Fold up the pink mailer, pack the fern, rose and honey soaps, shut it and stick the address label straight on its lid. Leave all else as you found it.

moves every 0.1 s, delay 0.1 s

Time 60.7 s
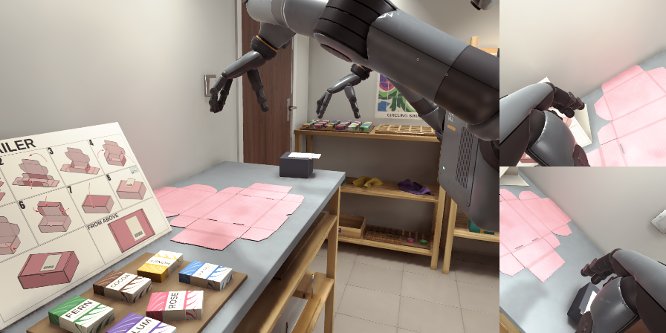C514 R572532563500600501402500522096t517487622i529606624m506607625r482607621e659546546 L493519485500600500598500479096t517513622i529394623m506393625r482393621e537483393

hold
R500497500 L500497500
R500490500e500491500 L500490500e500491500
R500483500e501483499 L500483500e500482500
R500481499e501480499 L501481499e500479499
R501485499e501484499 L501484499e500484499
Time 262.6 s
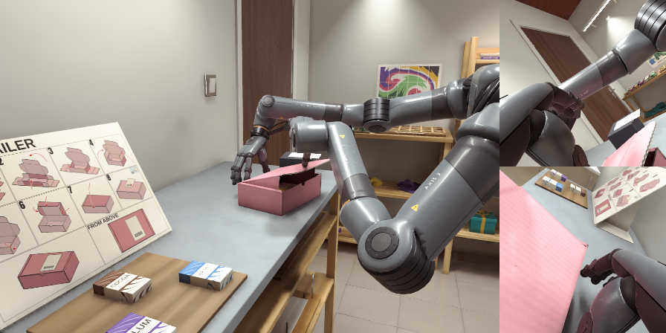C514 R503579540510599487433496426096t517487622i529604624m506607625r482607621e597532544 L537554513500569572499572431096t516511622i529394624m506393625r482393621e558570381

L500533500
L497528502
L494523504
L492522505
L494516505t499503499
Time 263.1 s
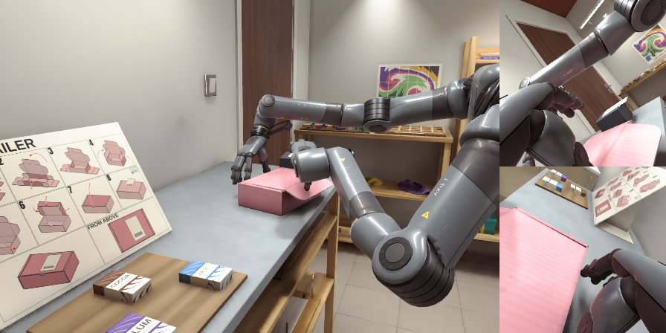C514 R503579539510599487433496426096t517487622i529604624m506607625r482607621e597532544 L536569514500570572500571430096t519511622i529394624m506393625r482393621e560570379

Lt498504499
hold
L498504502501500500500t496503499
R500500500i500502499 Lt496502499
Ri500503499
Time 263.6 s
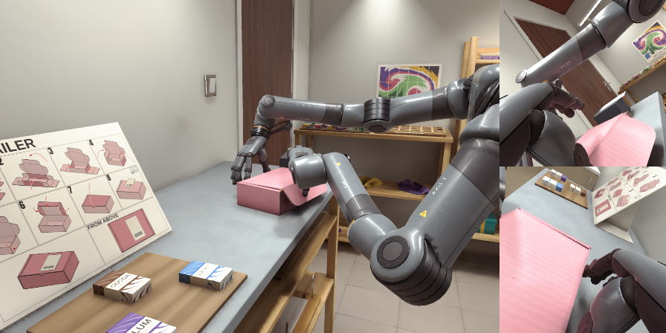C514 R503579540510599487433496426096t517487622i529604624m506607625r482607621e597532544 L536571514500570571500571430096t519514622i529394624m506393625r482393621e560571380

Lt496501499
L497501502
Ri500503499 L494501504501501500500t496500500
L491501506501502501500
L489501507t495497501
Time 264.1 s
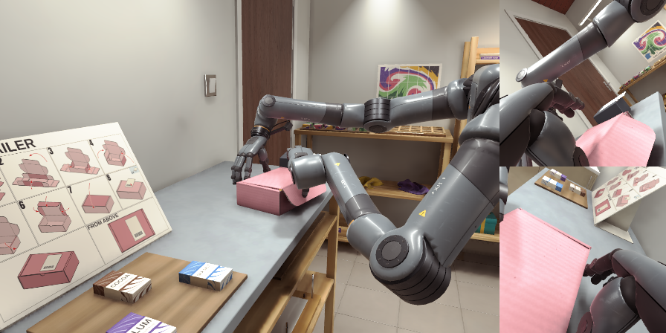C514 R503579540510599487433497426096t516487622i529606623m506607625r482607621e597532544 L535571515501570571500571430096t519517621i529394624m506393625r482393621e558569381

L490500506501501501500t493496501
Lt491494502
Rt501499500 L496498503t489492502
L496495503t489490502
Rt502499500i500501500 L495492503t488489503
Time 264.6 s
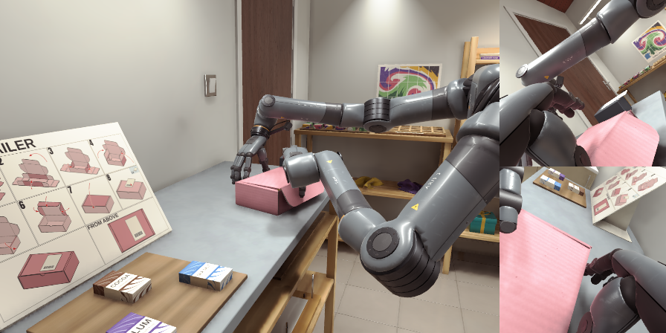C514 R502579540509599487432497426096t516487622i529607623m506607625r482607621e597532544 L533570517502571571501571429096t521519620i529394624m506393625r482393621e556568382

L495491504t488488503
Ri500501500 L496490504t489488503
Ri500501500 L497490503t489488503
Rt502499500i500499500 L497491502t490488503
Lt492489502
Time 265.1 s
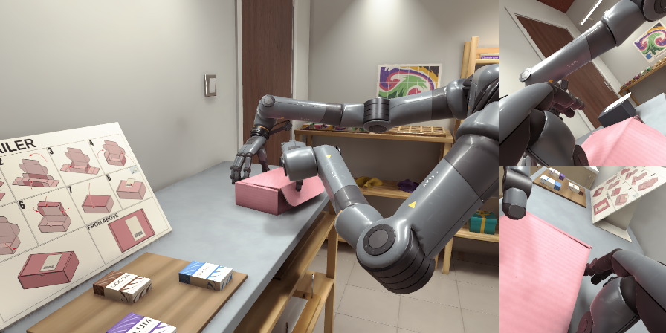C514 R502579540509599487432497426096t516487622i529606623m506607625r482607621e597532544 L532566517502571571501571429096t515513622i529394624m506393625r482393621e555567383

Rt503499500 Lt493490502
hold
Lt495493502
L501503500
L505509496502502502500t496494501
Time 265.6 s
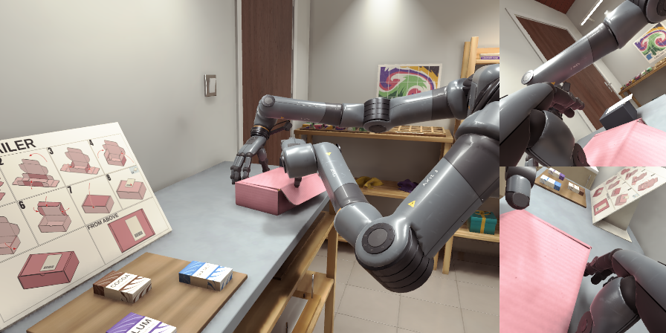C514 R502579540509599487432497426096t517487622i529606623m506607625r482607621e597532544 L532565517501571571500571429096t514510622i529394624m506393625r482393621e555567382

L509514493t497496501
L510519493t499500500
Ri500499500 L511520494501501500500t501505499
L510519494t501508498
Rt502500500i500497501 L508516495t502509498
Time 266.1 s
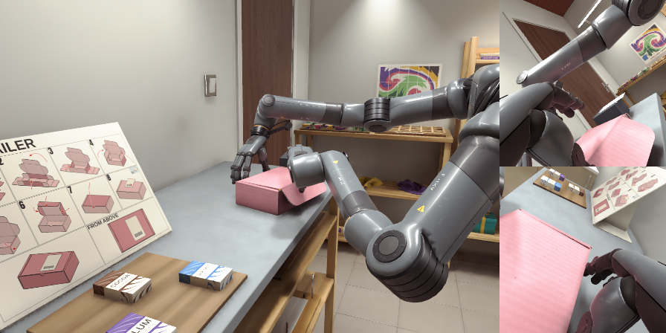C514 R502579540509599487433496426096t517487622i529606623m506607625r482607621e597532544 L537571513501570571499571430093t513504624i529394624m506393625r482393621e559569377

Ri499494502 L505514497t501509497
Ri499493503 L502510499t501509497
Rt502501501i499493502
Rt500501501i500496501 L499499502
Rt499501500 L496494504
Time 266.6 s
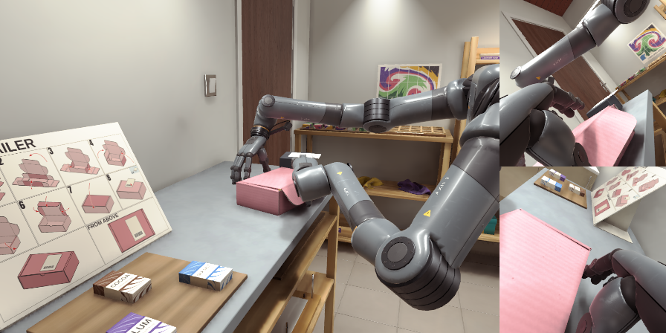C514 R502579540510599486433496426096t519486622i529601625m506607625r482607621e597532544 L538577511502570571499571430096t517516621i529394624m506393625r482393621e560569375

Rt498501500 L494492505t499499500
Ri500497501 L493492505t498497501
L493492505t496495502
L493491505t495493502
Ri500498500 L493490505t495493502
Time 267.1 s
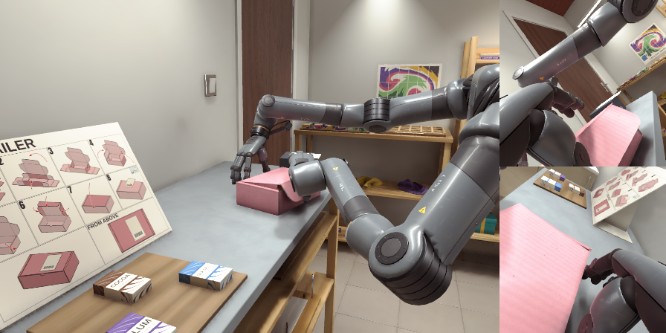C514 R502579540509599486433496426096t517488622i528600625m506607625r482607621e597532544 L536573513502570571499571430096t520518620i529394624m506393625r482393621e557568378

L494489505t494493501
L495489505
L495490504t495495501
Ri500498501 L496492503
Ri500497501
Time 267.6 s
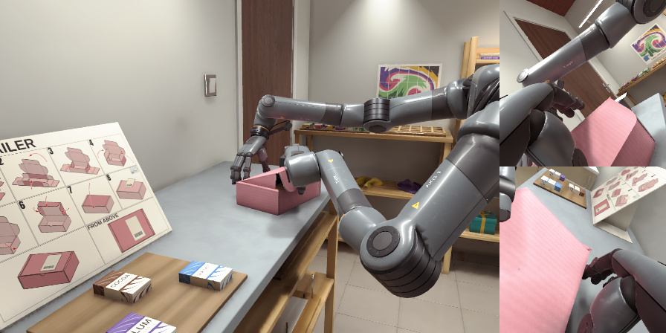C514 R502579540509599486433496426096t517487622i528600625m506607625r482607621e597532544 L533568516502570571499571430096t516513621i529394624m506393625r482393621e555566380

Ri500496501 Lt497496501
Lt497496501
Ri500496501 Lt497495502
hold
Lt498495501
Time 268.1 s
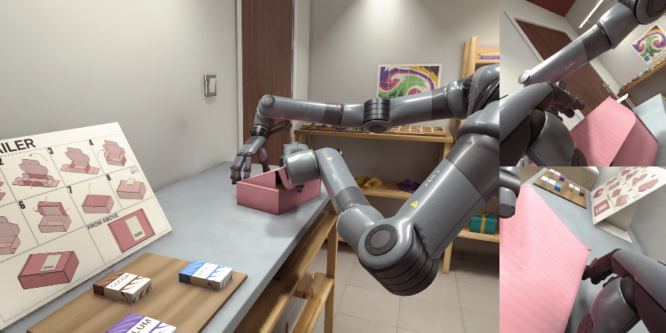C514 R502579540509599486433496426096t517487622i528599625m506607625r482607621e597532544 L533568516502570572499572430096t516511622i529394624m506393625r482393621e555566380

Ri500496501
Lt499497501
Ri500497500
Ri500498500
Ri500499500 Lt499498500
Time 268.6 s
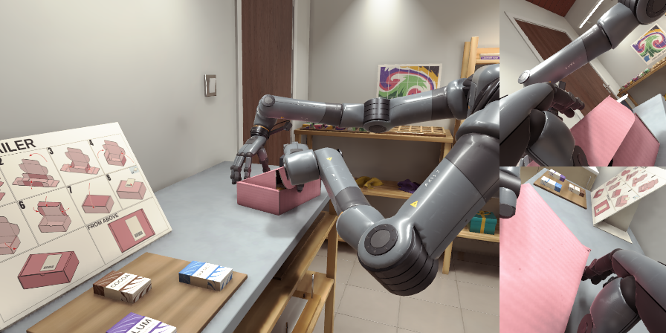C514 R502579540509599486433496426096t517487622i528597625m506607625r482607621e597532544 L533568516502570572499572430096t516510623i529394624m506393625r482393621e555566380

Lt499499500
hold
Lt499500500
Ri500498501
Ri500497501
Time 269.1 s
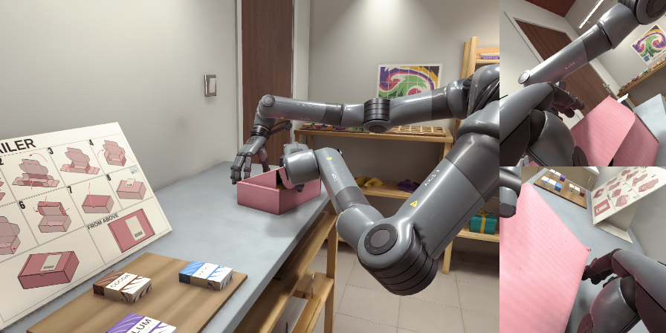C514 R502579540509599486433496426096t517487622i528598625m506607625r482607621e597532544 L533568516502570572499572430096t517511622i529394624m506393625r482393621e555566380

Lt499499500
hold
hold
Ri500498500
hold
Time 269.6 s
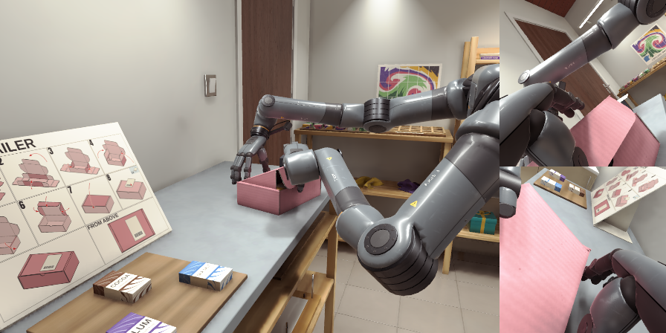C514 R502579540509599486433496426096t517487622i528598626m506607625r482607621e597532544 L533568516502570572499572430096t517511622i529394624m506393625r482393621e555566380

Ri500499500
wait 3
Lt498499500
Ri500498501
Lt498499499
hold
Lt499498500
Ri500498500 Lt499496501
Ri500499500
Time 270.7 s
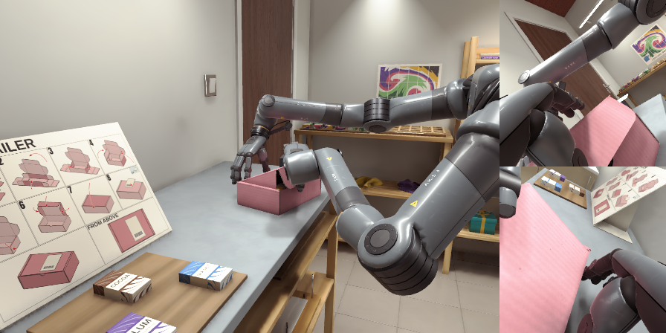C514 R502579540509599486433496426096t517487622i528598626m506607625r482607621e597532544 L533568516502570572499572430096t518510622i529394624m506393625r482393621e555566380

hold
Lt498497501
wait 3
Ri500499500
Ri500500499
Ri500501499 Lt498498500
Ri500501500
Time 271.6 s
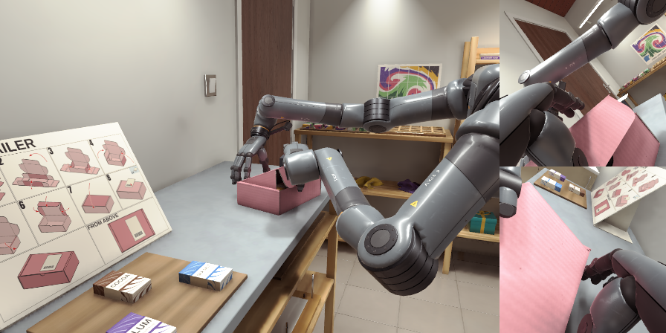C514 R503579540510599486433496426096t517487622i528599625m506607625r482607621e597532544 L533568516502570572499572430096t518509622i529394624m506393625r482393621e555566380

Ri500500501
Ri500498501
hold
L500497501
Ri500498500 L500493502500501500500
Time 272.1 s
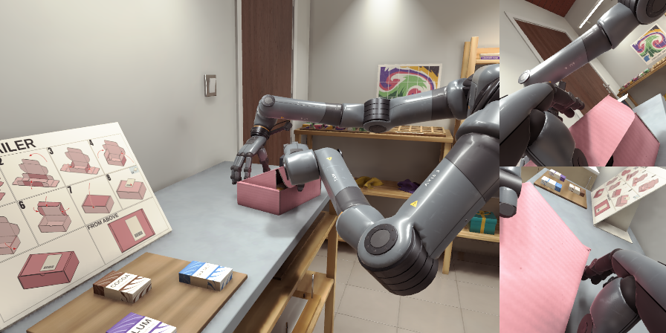C514 R502579540510599486433496426096t517487622i528598625m506607625r482607621e597532544 L533568516502570572499572430096t518508622i529394624m506393625r482393621e555566380

Ri500499500 L499489504
L498488504499501500500t498498500
L498489505498501501500
L496491507496501501500
L494494509493501500500
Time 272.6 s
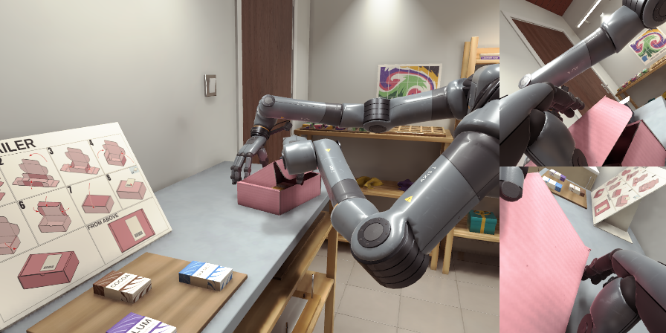C514 R503579540510599487433496426096t517487622i528598625m506607625r482607621e597532544 L532563518502573569497569427096t517508622i529394624m506393625r482393621e551564384

Ri500499500 L494499510490500500500
Ri500498500 L495502510488500501500
L497504510486501501500
Ri500498501 L499506509484501501500
L500508508483500501500
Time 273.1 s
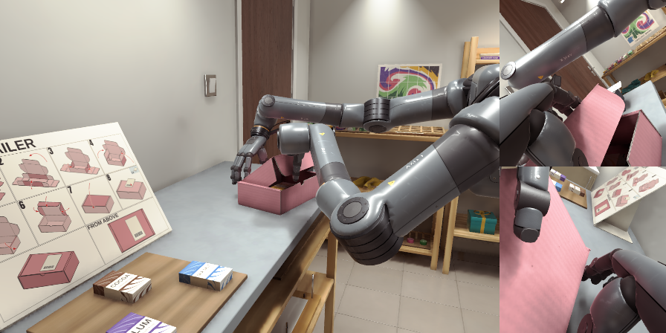C514 R503579540510599487433496426096t517487622i528597625m506607625r482607621e597532544 L530564522502586550497550414096t519510622i530389621m506393625r482393621e544558393

Ri500498501 L501509507482500501500i499506503
R501501500500499500500 L502510507481501502500i499509504
L501510505483502502500t495496501i499513505
Ri500499500 L500506503489501501500i499514506
R500501500i500500499 Lt496497501i499508503
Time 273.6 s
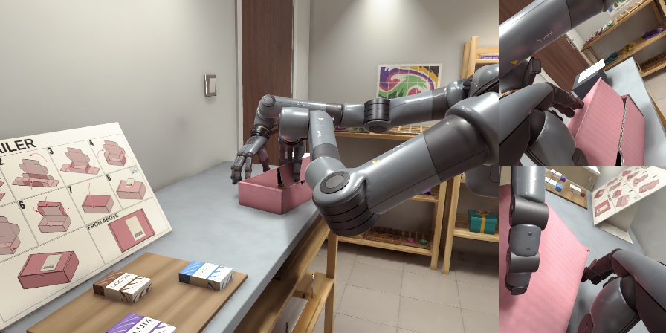C514 R503579540509599486433496426096t517487622i528596626m506607625r482607621e597532544 L531567524502596528497528404096t518510622i529394624m506393625r482393621e540551402

Ri500501500
Ri500501500 L499503500498501501500
hold
Lt496497500
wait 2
Ri500501500
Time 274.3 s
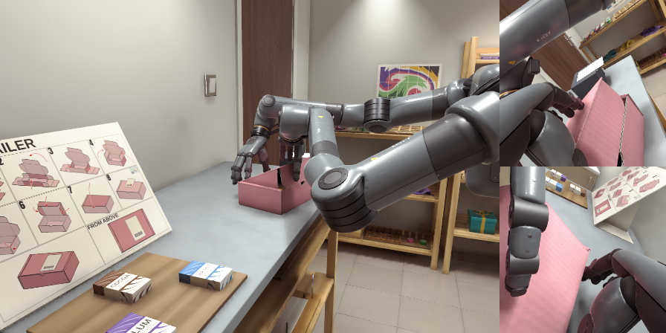C514 R503579540509599487433496426096t517487622i528597626m506607625r482607621e597532544 L531567524501596527497527404096t517510622i529394624m506393625r482393621e539551402

Ri500503499
hold
hold
Ri500501500
hold
hold
Ri500502499
Ri500503499
Ri500504499
Li499506502
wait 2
Ri500501500
hold
Ri500501499
Ri500502499 Li499505502
hold
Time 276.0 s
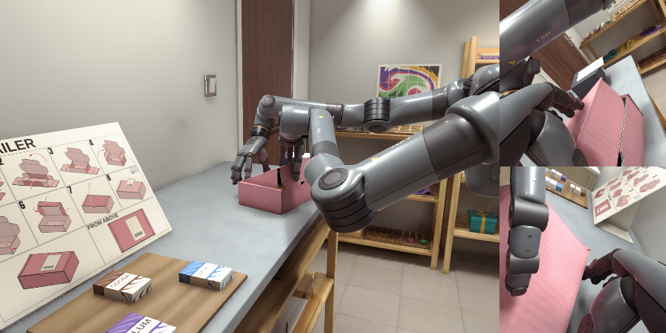C514 R503579540510599487433496426096t517487622i528599625m506607625r482607621e597532544 L531567524501596527497527404096t517510622i529394623m506393625r482393621e539551402

Ri500500501
hold
hold
Ri500502499
Ri500504498
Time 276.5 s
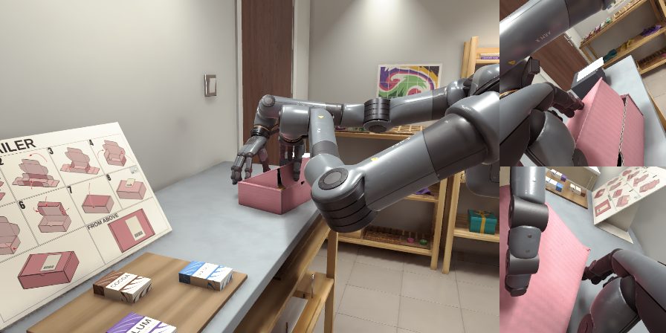C514 R503579540509599487433496426096t517487622i528598626m506607625r482607621e597532544 L531567524501596527497527404096t517510622i529394624m506393625r482393621e539551402

Ri501505498
Ri500503499
Ri500501500
hold
Ri500499500
hold
Ri500499500
Ri500499501
Ri500498501
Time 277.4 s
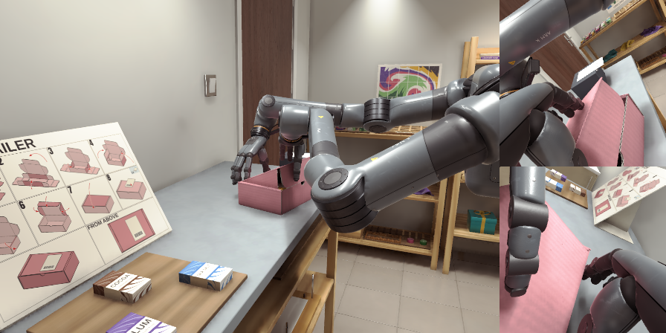C514 R503579540509599487433496426096t517487622i528599625m506607625r482607621e597532544 L531567524501596527497527404096t517510622i529394624m506393625r482393621e539551402

hold
Ri500501499
hold
hold
Li500504501
hold
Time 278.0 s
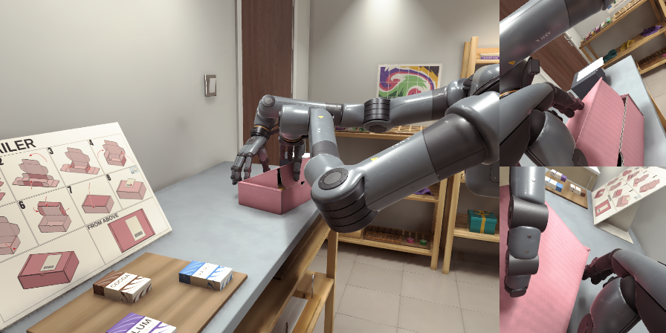C514 R503579539509599487433496426096t517487622i528599625m506607625r482607621e597532544 L531567524501596527497527404096t517510622i529395624m506393625r482393621e539551402

Ri500499500
Ri500498501
Ri500498501 L499503499
Ri500497501
Ri500497501 Li500503500
Li500502500
Li500501500
Ri500497501 Li500501500
Ri500498500 Li500500499
Li500500499
Ri500499500 Lt497498500i500499499
Ri500497501 Li500499499
Li500499499
Ri500498500 Li500499499
Ri500500499 Li500499499
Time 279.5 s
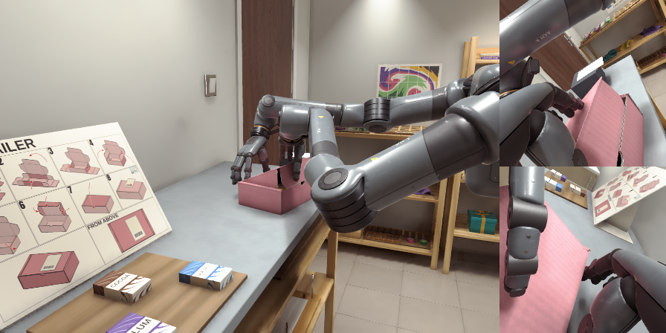C514 R503579539509599487433496426096t517487622i528597626m506607625r482607621e597532544 L531567523501596527497527404096t517509622i529393623m506393625r482393621e539551402

Li500498499
Ri500499501
Ri500498501
Ri500496501 Li500498498
Ri500499500
